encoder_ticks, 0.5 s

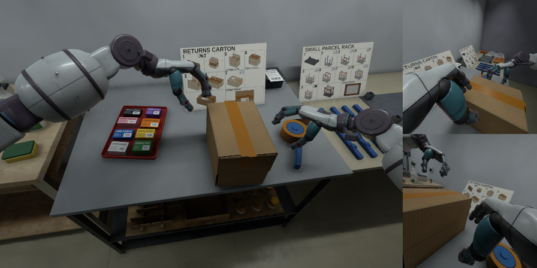R joints 15 58 0 104 97 -44 -22, 628 -391 198, 14 47 -87, 87 35 33, 90, tips 21 3 153, 30 113 154, 6 113 154. L joints 85 35 -67 94 101 -54 8, 696 -67 340, -39 -44 -81, -66 74 -8, 63, tips 21 -16 153, 30 -99 154, 6 -100 155. Torso joints 507. Base. Head -8 49. Camera 175 -10 755, 66 -9 -75, -13 -99 0
2222,2704,2044,3231,3152,1544,1793,90,21,3,153,30,113,154,6,113,154,3013,2444,1285,3112,3194,1434,2139,63,21,-16,153,30,-99,154,6,-100,155,507,0,0,2048,1962,2600

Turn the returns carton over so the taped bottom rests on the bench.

2139,2659,2071,3325,2959,1724,2151,90,21,4,153,30,113,154,6,113,154,2865,2563,1248,3258,3068,1655,2380,63,21,-16,153,30,-99,154,6,-100,155,507,0,0,2048,1962,2600
